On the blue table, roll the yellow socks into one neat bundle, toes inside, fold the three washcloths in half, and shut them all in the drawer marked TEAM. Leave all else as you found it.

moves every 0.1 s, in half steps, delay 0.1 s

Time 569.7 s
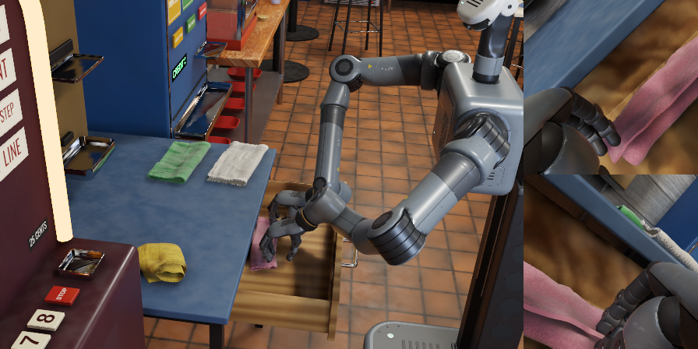C529 R516761651464592515415461535001t517536624i524553625m506552625r487552621e562654685 L518752602496600501596504474032t517477624i526429624m506429624r485429621e569676511

Rt500506500
Rt500508499m500496499
Rt501511497i499493498m500496498
Rt503524491i499486494m500492496
Rt505535483i498479490m500489493
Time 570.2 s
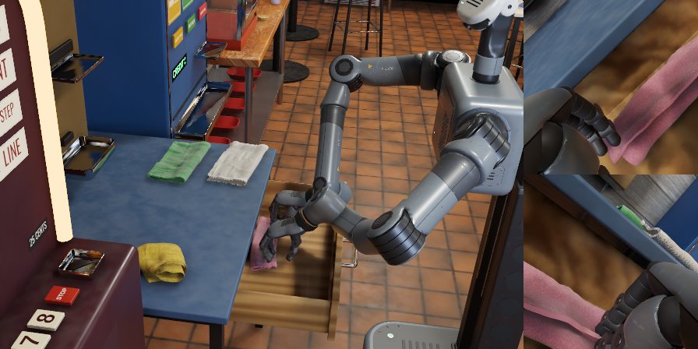C529 R516761651464592515415461535000t516537625i524552625m506549625r487547621e562654685 L518752602496600501596504473032t517477624i526429624m506429624r485429621e569676511

Rt505537481i498477489m500489493
Rt506534482m500491495
Rt506533483
hold
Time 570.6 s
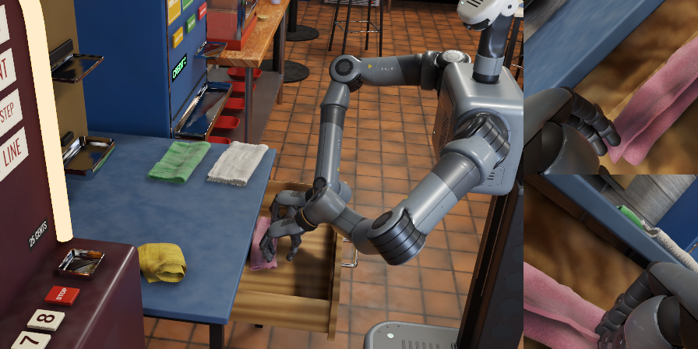C529 R516761651464592515415461535000t516542623i524551625m506546624r487547621e562654685 L518752602496600501596504473032t517477624i526429624m506429624r485429621e569676511

hold
R498498500
hold
hold
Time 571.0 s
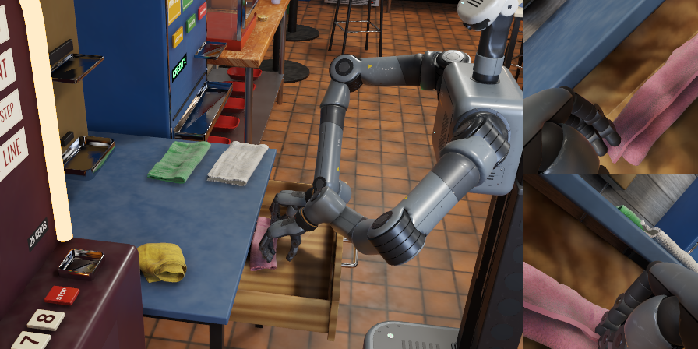C529 R516761651464592515415461535000t516542623i524551625m506546624r487547621e562654685 L518752602496600501596504473032t517477624i526429624m506429624r485429621e569676511

R500496500
hold
R500496500
R500496500
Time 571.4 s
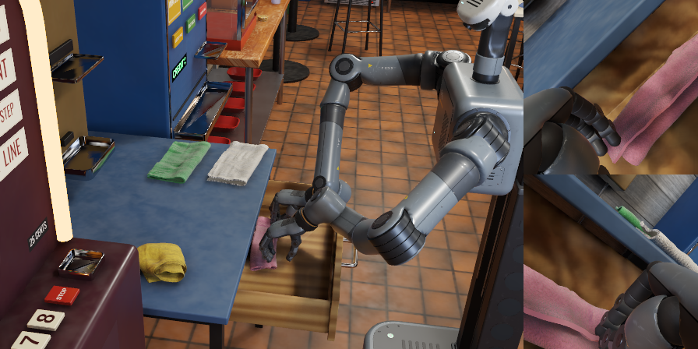C529 R516760651464592515415461535000t515543623i524551625m506546624r487547621e562653685 L518752602496600501596504473032t517477624i526429624m506429624r485429621e569676511

R498498500
R498498500
hold
hold
hold
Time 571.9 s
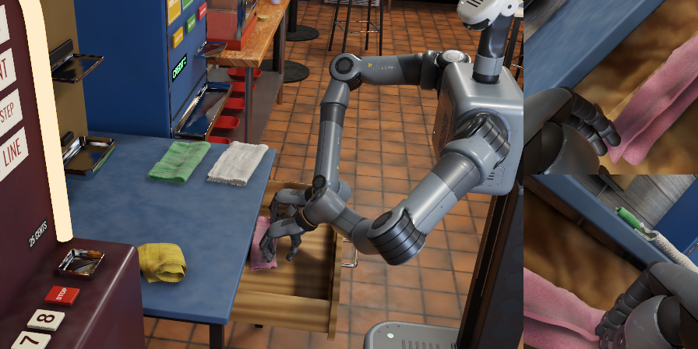C529 R515760651464592515415461535000t515543623i524551625m506546624r487547621e562653685 L518752602496600501596504473032t517477624i526429624m506429624r485429621e569676511

R502494500
R506488499
R510484498
R512482500
R510484500
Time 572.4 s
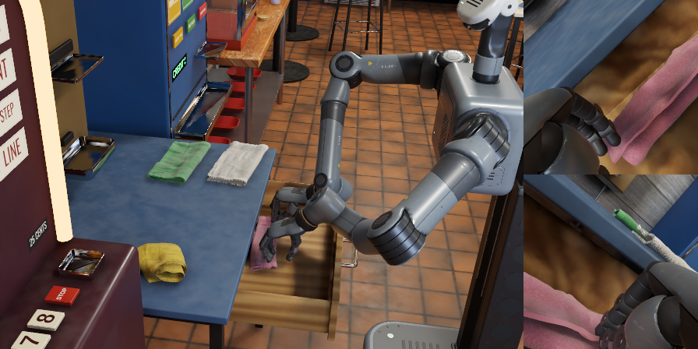C529 R517758651464592515415461535000t515543623i524551625m506546624r487547621e562651686 L518752602496600501596504473032t517477624i526429624m506429624r485429621e569676511

R508486499
hold
R502498500
R502500500
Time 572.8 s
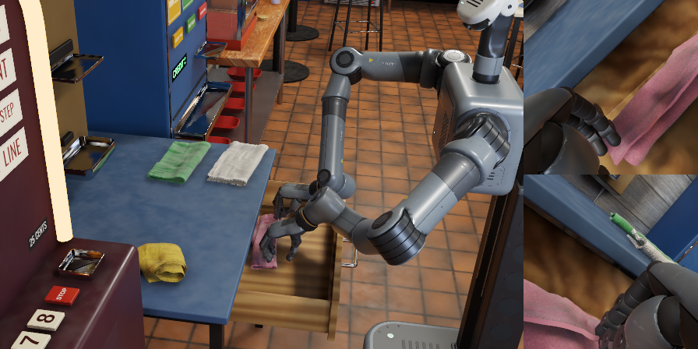C529 R518755651464592515415461535000t515543623i524551625m506546624r487547621e562648687 L518752602496600501596504473032t517477624i526429624m506429624r485429621e569676511

hold
hold
R504498499500498498500 L501500496
R508496499497496494500 L503498491500500498500
R512496500496494488500 L506496489
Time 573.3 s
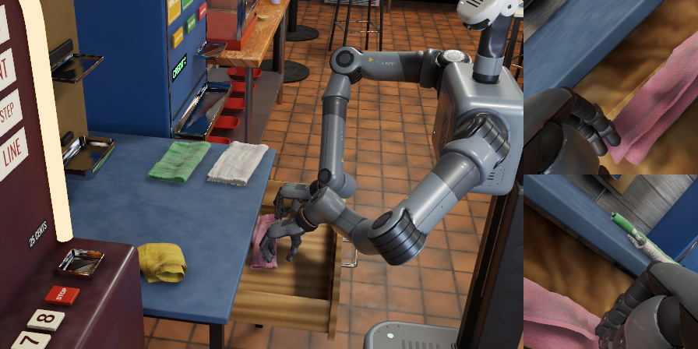C529 R519754651466593513413463534000t515543623i524551625m506546624r487547621e562647688 L518752601497600501596503473032t517477624i526429624m506429624r485429621e569676510

R516494501496494486500 L508496489
R520494501494492485500 L510498486500498498500
R524494498493492483500 L510498486
R524494498495492483500 L513498490499500496500
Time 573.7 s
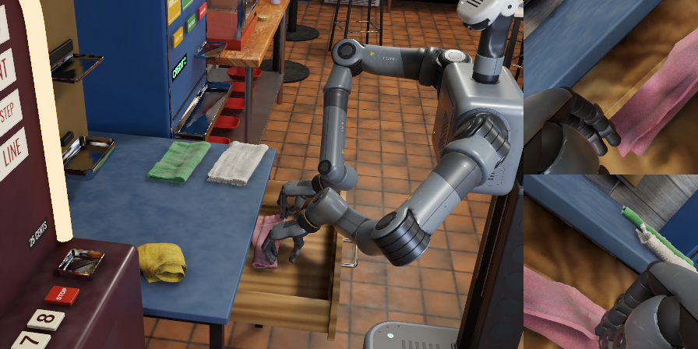C529 R523754651474596509409473531000t515544623i524551625m506546624r487547621e563644691 L520751598498600501597502474032t517477624i526429624m506429624r485429621e571675508

R526496500496492485500 L513498492499500496500
R528498500496492485500 L513498494499498496500
R528498500496492485500 L515498496497498496500
R528498498496492486500 L514498496497498496500
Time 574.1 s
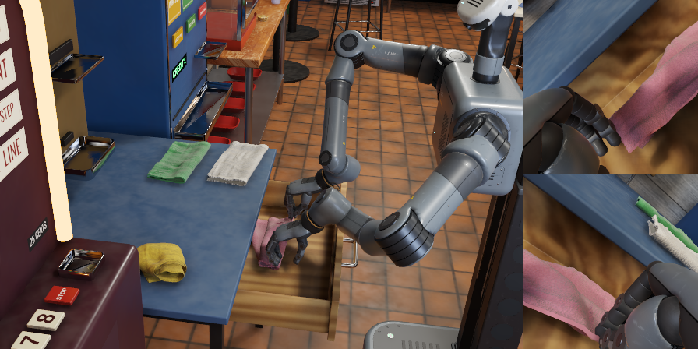C529 R530753650487599503404487525000t515544623i524551625m506546624r487547621e565638695 L523750596501600500597499475032t517477624i526429624m506429624r485429621e572674506

R524498498498492488500 L512500496499498496500
R520500499498494490500 L510500498499500496500
R514500500497496492500 L508500499
R508500501
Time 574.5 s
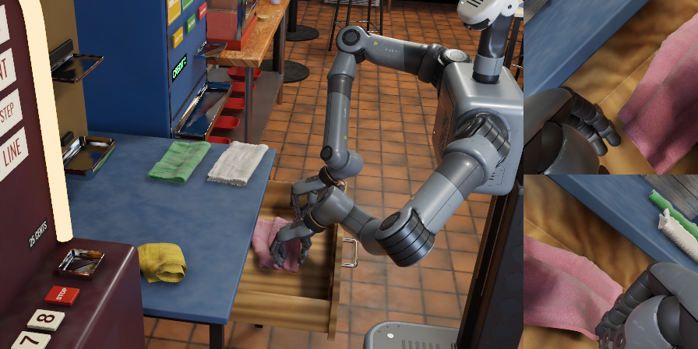C529 R535753650494600501402494521000t515544623i524551625m506546624r487547621e566635697 L526750596503600499597497475032t517477624i526429624m506429624r485429621e572674506

R502500500500500498500
R500500500
hold
hold
R500492500 L500492498t500503500i500497500m500498500r500497500
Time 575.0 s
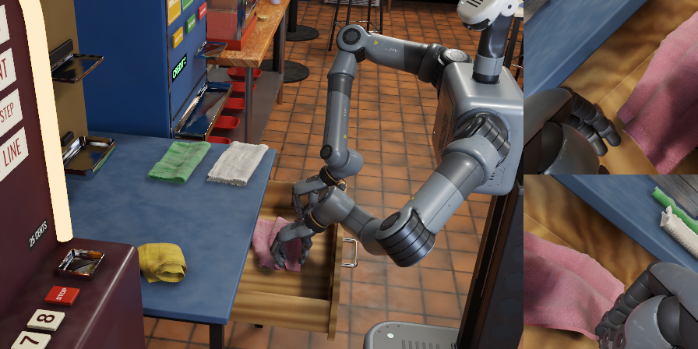C529 R535753650495600501402495521000t515544623i524551625m506546624r487547621e567635697 L526751596503600499597497475032t517477624i526429624m506429624r485429621e572674506

R500484500 L499484494502498500500t500505500i500495500m500495500r500495500
R500474500500498498500 L498476490504498497500t500505500e500476488
R500466502 L498472490504498497500
R500456502499498496500 L496464486504498499500
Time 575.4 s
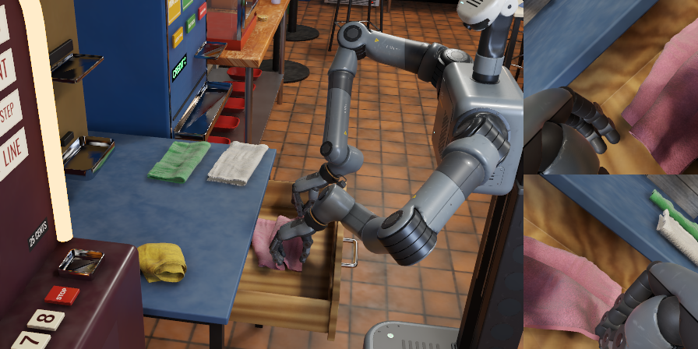C529 R535750650495600501402495521000t515544623i524551625m506546624r487547621e567632698 L526748595504600500597496476040t517481624i526425625m506425624r485425621e572671504

R500448500 L496458485504498497500
R500442500499500496500 L494452485504498497500
R500438500499500496500 L494452485506496497500
R500436500499498494500 L492452485508496497500
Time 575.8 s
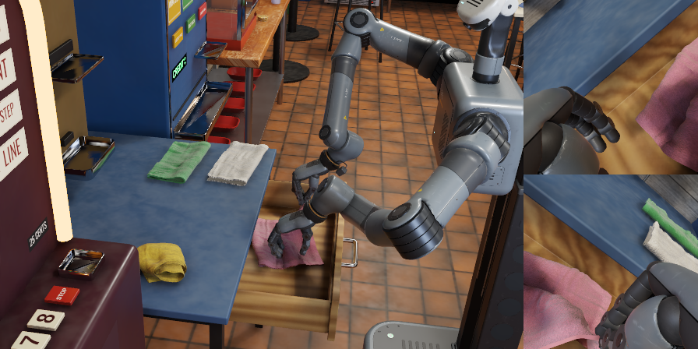C529 R535737650498600500402498520000t515544623i524551625m506546624r487547621e572620701 L524738591505600504597496477042t517482624i526424625m506424624r485424621e575663499

R498436500 L492454487510496496500
R498438500499498496500 L492456487514496496500
R496438499499498494500 L492460487515496496500
R494438499499498494500 L490462487517496495500
